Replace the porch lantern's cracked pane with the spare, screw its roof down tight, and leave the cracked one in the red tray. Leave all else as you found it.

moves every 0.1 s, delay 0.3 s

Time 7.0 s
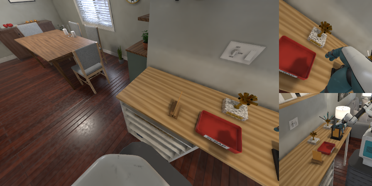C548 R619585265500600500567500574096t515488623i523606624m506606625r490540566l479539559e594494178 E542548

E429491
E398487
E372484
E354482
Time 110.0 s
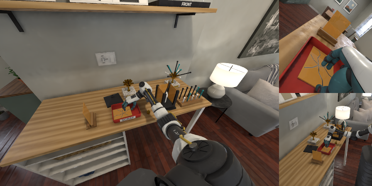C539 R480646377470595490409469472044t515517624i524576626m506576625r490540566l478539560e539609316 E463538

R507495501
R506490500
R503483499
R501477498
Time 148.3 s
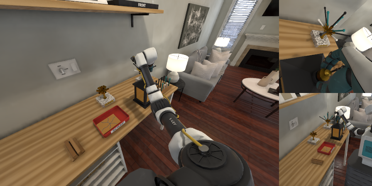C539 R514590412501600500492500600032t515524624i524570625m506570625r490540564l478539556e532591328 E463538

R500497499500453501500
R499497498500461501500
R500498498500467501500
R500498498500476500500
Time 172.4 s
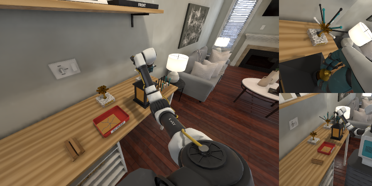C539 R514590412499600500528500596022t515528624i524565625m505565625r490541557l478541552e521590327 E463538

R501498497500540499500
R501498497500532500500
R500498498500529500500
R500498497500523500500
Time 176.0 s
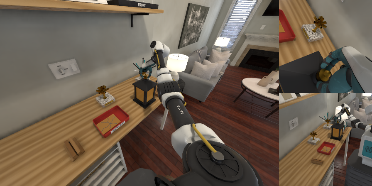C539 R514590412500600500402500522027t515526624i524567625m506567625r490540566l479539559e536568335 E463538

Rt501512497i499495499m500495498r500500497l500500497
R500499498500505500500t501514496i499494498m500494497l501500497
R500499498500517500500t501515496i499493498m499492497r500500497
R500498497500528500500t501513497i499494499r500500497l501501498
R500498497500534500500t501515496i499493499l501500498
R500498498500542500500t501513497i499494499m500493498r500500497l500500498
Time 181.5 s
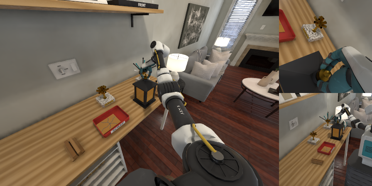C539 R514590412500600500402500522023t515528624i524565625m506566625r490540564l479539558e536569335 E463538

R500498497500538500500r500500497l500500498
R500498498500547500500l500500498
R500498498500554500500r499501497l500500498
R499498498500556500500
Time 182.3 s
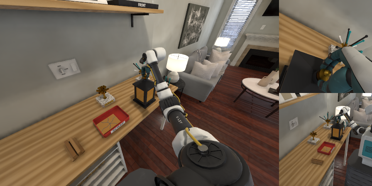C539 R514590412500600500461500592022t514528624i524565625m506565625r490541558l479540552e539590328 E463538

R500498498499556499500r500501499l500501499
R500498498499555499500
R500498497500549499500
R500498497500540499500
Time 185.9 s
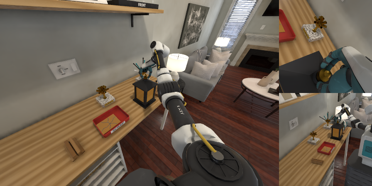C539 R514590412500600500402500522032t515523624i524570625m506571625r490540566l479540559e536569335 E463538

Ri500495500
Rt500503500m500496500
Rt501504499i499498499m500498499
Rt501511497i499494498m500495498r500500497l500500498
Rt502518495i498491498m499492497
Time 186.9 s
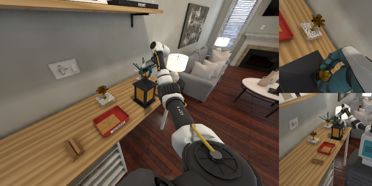C539 R514591412501600500405501531022t515527624i524564625m506565625r490540563l479540556e537570335 E463538

R500498498500553501500
R499498498500556501500t504517495r500501497l500500498
R499498498500556500500
R499498498499556500500t504516495i498491497l500501498
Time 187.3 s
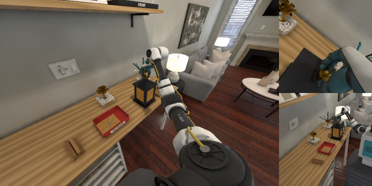C539 R514590412501600500437500577022t514528624i525564625m507565625r491540559l479541554e543585330 E463538

R500498498500557500500m499492497r499501499
R500498498500557499500
R500498498499555499500t503518495r499501499
R500498498499554499500
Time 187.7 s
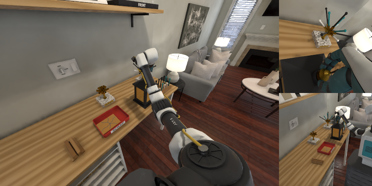C539 R514591412499600500509500600022t514528624i525564625m507565625r491541557l479541552e531592327 E463538

R500498498499549499500i498490497m500491497r500502499
R500498497500540499500
R500498497500532499500
R500498498500529500500m500492497
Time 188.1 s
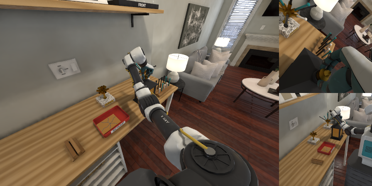C539 R515591412499600500575501566022t515528624i525564625m506565625r490542556l478542551e514585328 E463538

R500498498500523500500
R500498497500513500500
hold
hold
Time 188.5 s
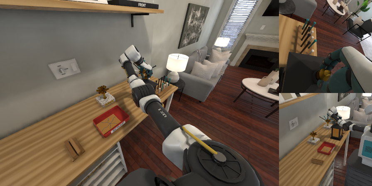C539 R515591412500600500597500523022t515528624i525564625m506565625r490543556l478542551e505566330 E463538

hold
R500498497501498500500t502510498i498495499m500496499
R500498497500494500500t500501500i500499500m500499500
R500498498500484500500t500498500i500502500m500502500
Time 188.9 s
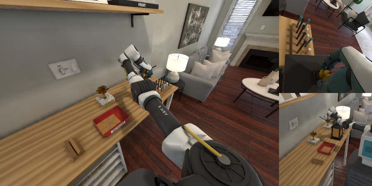C539 R515591412500600499598500519022t515528624i525564625m506565625r490543556l478542551e505564330 E463538

R500498498500475500500t500496500i500504500m500504500
R500498497501469500500m500504500
R500498498500464500500
R500498498500455500500i500502500m500502500r500498502l500499502
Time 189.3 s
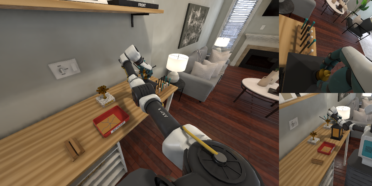C539 R515591412500600500594500534026t515526624i525566626m506567625r490543556l478542551e506569330 E463538

R500498498500448500500r500499504l501498503
R501498498500444500500r500498507l501498505
R500497499500442500500i499501500l500499504
R500497499500442501500r500500504
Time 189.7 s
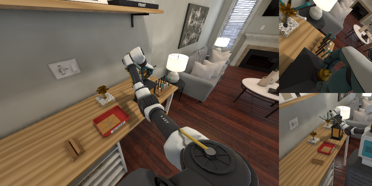C539 R515591412500600500563500578032t515523624i525570626m506570625r490542557l478541552e513585328 E463538

R499497498500442501500r500500502l500500502
R499497498500442501500r500500502
R499497498500443501500l501500502
R500497499500444501500r500500502
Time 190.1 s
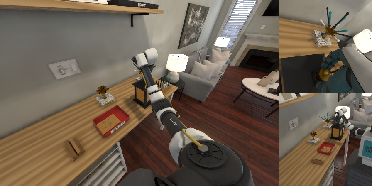C539 R515591412501600499487501599033t515523624i524571626m506571625r490541563l478540557e531592327 E463538

R500497499500451502500r500499501
R499497498500469502500r500499501
hold
hold
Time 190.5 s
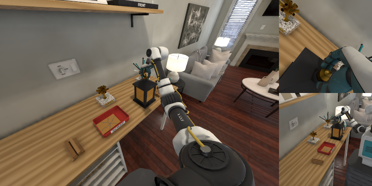C539 R514591412501600500421501562033t515523624i524571626m506571625r490541566l479540559e542584330 E463538

hold
hold
hold
R500498499
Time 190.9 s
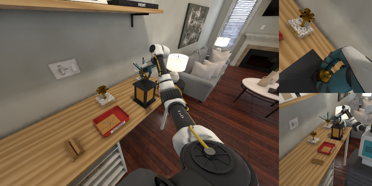C539 R514590412500600500411500546033t515523624i524571626m506571625r490540566l479540559e541578332 E463538

R500498500
hold
hold
Rt500501500i500498500m500499500
Rt500505500i500494500m500495500
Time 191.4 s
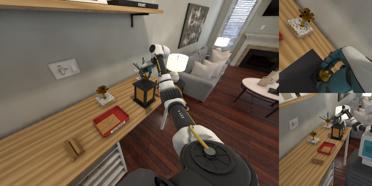C539 R514590412500600500411500546033t515523624i524571626m506571625r490540566l479540559e541578333 E463538

hold
Rt500504500i500495500m500495500
Rt501507499i500496499m500497499r500500499
Rt502519494i499490496m500492496r500500497l500500498
Rt503531488i498485494m499487493
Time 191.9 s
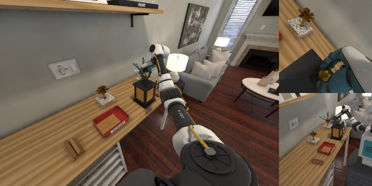C539 R514590412500600500411500546026t515526624i524567626m506567625r490540566l479540559e540578333 E463538

R500498498500512500500t503531487i497485494r500500497l501500497
R499498498501532500500t504532487i497483495m499486494r500500497
R499498498501547499500r500500497l501501498
R499498499500555500500r500500497l500500498
R499498499500558500500t503528489i498484494m501488495r500500497l500500498
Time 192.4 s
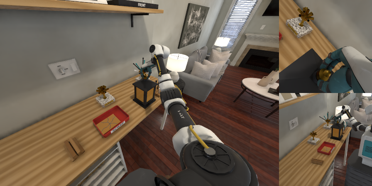C539 R514591412500600499417500555021t515529624i524565625m505564624r490540563l479540556e542582331 E463538

R499498499500559500500t503525491i498486495m501490496l500500498
R499498499500560500500t502522493i498488496m501491497r500501498l500501498
R499498499500560499500t502520494i498490497m500492498r500501498l500501498
R499498499500559499500t503519494i498491497m500493497
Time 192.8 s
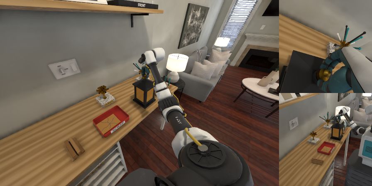C539 R514591412500600499477500597021t515528624i524564625m506564624r490540559l479540554e533591328 E463538

R500498498500557499500t504518495i498492498m499494498r499501499l500501499
R500498498500552499500t507516495i498493498
R500498498500542499500m499492497r500501499
R500498498500533499500t510518495i498492497r500502499
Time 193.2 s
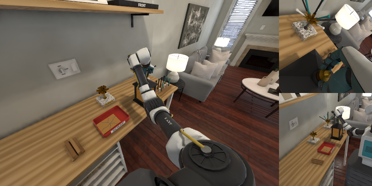C539 R514591412499600500547501588022t511528624i524564625m507565625r490541557l478541552e519589328 E463538

R500498498500529499500t511522494i498490497m500491497
R500498499499528500500t512528490i497487495m500488495
R500498499500520500500t512529490i497486496m500487495
R500498498t509528490
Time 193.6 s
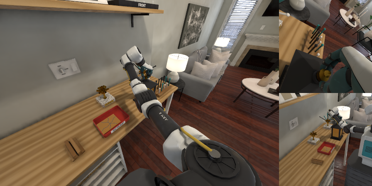C539 R515591412500600500589500546022t510528623i524564625m506565625r490542556l478542551e508576329 E463538

R500498498500502500500i498487496m499488495
Rt507525491i498487496m499489496
Rt505521493i498489497m500492497
Rt503513496i499493498m501495498
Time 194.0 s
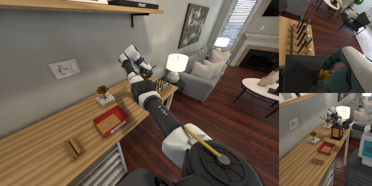C539 R515591412500600500598500520021t515528624i524564625m506565625r490543556l478542551e505564331 E463538

R500498499500497500500t501503499i500498499m500499499
R500498499500492500500t500499500i500501500m500501500
R500498499500482500500t500497500i500504500m500503500
R500498498500474500500t500496500i500506500m500505500r500500501l500500501
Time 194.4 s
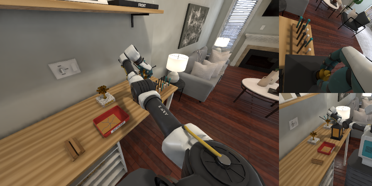C539 R515591412500600500598500519022t516528624i524565626m506564625r490543556l478542551e505563331 E463538

R500498497500471500500t500496500m501506500r500498504l501498503
R500498497500480500500t500498500m501503500r500499503l500499503
Rr500498506l500498505
hold
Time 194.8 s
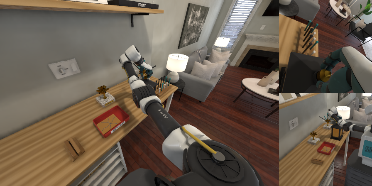C539 R515591412500600500590500544031t515523624i524570625m505569625r490543557l478542552e509577329 E463538

Rt500501500r500500504l500500503
Rr500500502l501500502
Rr500500502
Rt500504500i500495500m500495500r500500502l501499502
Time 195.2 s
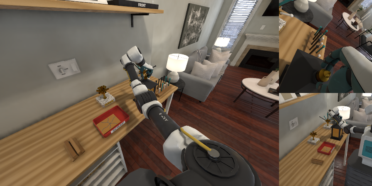C539 R515591412500600500584500555034t515522624i524571625m506571625r490540563l478539557e509579329 E463538

hold
Rt499504500i500495500m500495500r500500501l500500501
Rt499501500i500495500m500496500
R500498498t501512497i499494498m500495498r500500499l500500499
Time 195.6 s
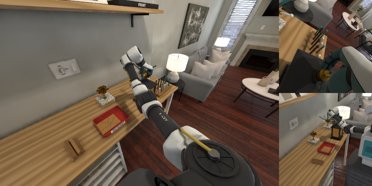C539 R515591412500600500584500555029t516525624i524569625m506568625r490540565l479539559e509579329 E463538

Rt502522493i498490497m499490496r500500497l501500497
R500498498500501500500t503527491i498489496m499488495
R500498498500510500500r500500497l501501497
R500498498500520500500t503526491i498487496m500487495r500500497l501500497
R500498498500526500500t504530489i498486496m500485494l500500498
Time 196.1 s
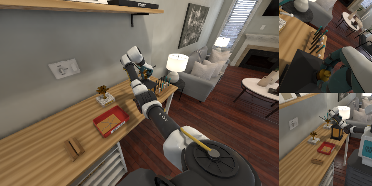C539 R515591412500600500584500555022t515528624i524564625m506565625r490540564l479539558e509579329 E463538

R501498498500526500500t507535485i497483494m499482492r500500497l500500498
R501498497500518500500t510536484m499481491l500500498
R501498496500509500500t513534486i497486495m499482492r500501497l500501498
Rt515532488i497488496m499483493l500501498
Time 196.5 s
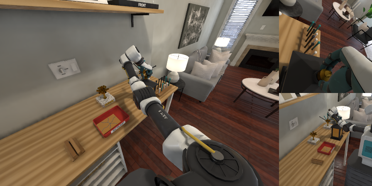C539 R514591412500600500595500531021t510528624i524562625m507566625r490540561l479539555e506567330 E463538

Rt515529489i498490496m498485494r500501498
Rt516525491i498491497m498487495l500501499
R500498496500500500500t509514496i499495498m499492497
R501498496500498500500t500502500i499500500m501499500r500500501l500500501
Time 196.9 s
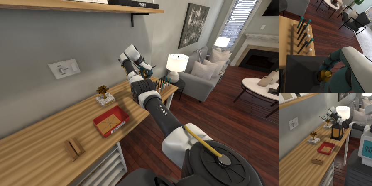C539 R515591412500600500598500520020t508528623i524562625m507566625r490541558l479540552e505563330 E463538

R501498495500492500500t493498500i500502500m501501500
R501498495500481500500t494496499i500504500m501503499
R500498496500473500500t498494499i500506500m500506499r500499502l500499501
R500498497500472500500t503495500i499507500m499505500r500498503l500500502
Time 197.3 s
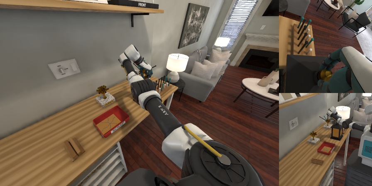C539 R515591412500600500598500521022t513528624i525562625m507567626r491541557l478541552e505564330 E463538

R500498498501483499500t505498501m499501501r500498503l500500502
Rt505501501i499502501r500500502l501498503
R499499499500499500500r500500502l501498503
Rt502501500i500499500r500500502l501499503
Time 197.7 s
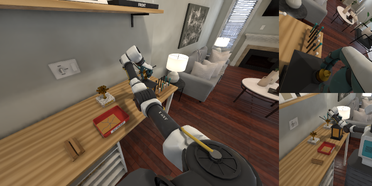C539 R515590412500600500585500553035t510521624i524570625m507572625r491540560l478540554e509579329 E463538

Rt501503500i500496500m500497500r499501504l500500503
Rt501505500i500494500m500494500
Ri500494500m500494500
Rt500505500i500495500m500495500r500500501
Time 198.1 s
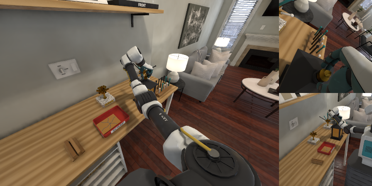C539 R515591412500600500583500555034t514522624i524571626m507571626r491539563l479538557e510579328 E463538

Rt501509498i499495499m499495498
Rt502523492i498489496m499489494r500500497l500501498
Rt504536484i497482493m499483491l501500497
R500497498500508500500t504536484i498482493m499483492r500500497l501501497
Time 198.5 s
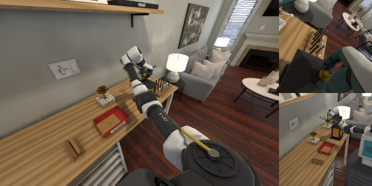C539 R515591412500600500583500555023t515527624i524565626m506565626r490540566l479539559e510579329 E463538

R500497498500518500500t505537484i498481493m499482492r500500497l501501497
R500497498500525500500t505536484
R500497498500527500500t506534485i497483493r500500497l500500498
R501497497500521500500t508530488i496486495m500484493r500501497l500500498
Rt510526490i496489496m501486494l500500498
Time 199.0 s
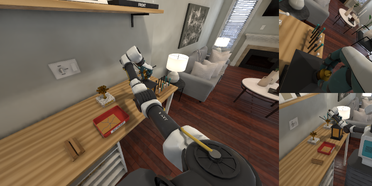C539 R514591412500600500589500546020t513529624i525563625m505565625r490540562l479540556e508576329 E463538

R501497496501503500500t512523492i497491497m501488495r500501497l500501498
Rt513521494i498492498m500489496
R500497496t513520495r500501498l500501499
Rt509514497i498494498m499492497
